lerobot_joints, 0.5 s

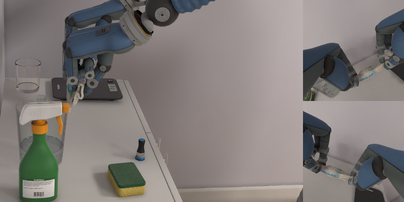R joints 125 18 26 83 -106 -16 95, 911 -207 139, 18 20 -96, 98 -9 17, 0, tips 28 62 198, 31 92 200, 11 72 101, -18 69 90. L joints 123 -19 7 66 11 -7 9, 923 -64 139, 14 -22 -97, -98 8 -16, 0, tips 25 -55 199, 31 -82 200, 11 -72 101, -19 -69 89. Torso joints 198. Camera 1049 1180 652, -23 -89 -40, -97 21 10
{"right_j1.pos": 124.6, "right_j2.pos": 18.4, "right_j3.pos": 26.0, "right_j4.pos": 83.3, "right_j5.pos": -106.4, "right_j6.pos": -16.3, "right_j7.pos": 94.9, "right_grip.pos": 0, "right_thumb_x.pos": 28.1, "right_thumb_y.pos": 62.5, "right_thumb_z.pos": 198.3, "right_index_x.pos": 30.6, "right_index_y.pos": 91.6, "right_index_z.pos": 200.3, "right_middle_x.pos": 10.8, "right_middle_y.pos": 72.2, "right_middle_z.pos": 101.2, "right_ring_x.pos": -18.4, "right_ring_y.pos": 69.1, "right_ring_z.pos": 89.9, "left_j1.pos": 123.2, "left_j2.pos": -18.7, "left_j3.pos": 7.0, "left_j4.pos": 66.4, "left_j5.pos": 11.2, "left_j6.pos": -6.7, "left_j7.pos": 8.8, "left_grip.pos": 0, "left_thumb_x.pos": 24.9, "left_thumb_y.pos": -54.6, "left_thumb_z.pos": 199.3, "left_index_x.pos": 30.8, "left_index_y.pos": -82.0, "left_index_z.pos": 199.8, "left_middle_x.pos": 11.1, "left_middle_y.pos": -71.9, "left_middle_z.pos": 100.9, "left_ring_x.pos": -19.3, "left_ring_y.pos": -69.1, "left_ring_z.pos": 89.3, "t1.pos": 198.1}

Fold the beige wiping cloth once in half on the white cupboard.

{"right_j1.pos": 125.7, "right_j2.pos": 21.7, "right_j3.pos": 28.6, "right_j4.pos": 87.8, "right_j5.pos": -77.8, "right_j6.pos": -23.0, "right_j7.pos": 67.6, "right_grip.pos": 0, "right_thumb_x.pos": 29.3, "right_thumb_y.pos": 87.4, "right_thumb_z.pos": 188.9, "right_index_x.pos": 34.4, "right_index_y.pos": 65.9, "right_index_z.pos": 190.5, "right_middle_x.pos": 10.7, "right_middle_y.pos": 71.6, "right_middle_z.pos": 101.5, "right_ring_x.pos": -18.4, "right_ring_y.pos": 69.2, "right_ring_z.pos": 90.0, "left_j1.pos": 125.9, "left_j2.pos": -18.2, "left_j3.pos": 9.1, "left_j4.pos": 71.4, "left_j5.pos": 12.0, "left_j6.pos": -16.7, "left_j7.pos": 9.7, "left_grip.pos": 0, "left_thumb_x.pos": 27.9, "left_thumb_y.pos": -75.4, "left_thumb_z.pos": 193.3, "left_index_x.pos": 33.9, "left_index_y.pos": -66.7, "left_index_z.pos": 194.7, "left_middle_x.pos": 11.1, "left_middle_y.pos": -72.0, "left_middle_z.pos": 101.1, "left_ring_x.pos": -18.9, "left_ring_y.pos": -68.6, "left_ring_z.pos": 89.7, "t1.pos": 198.1}
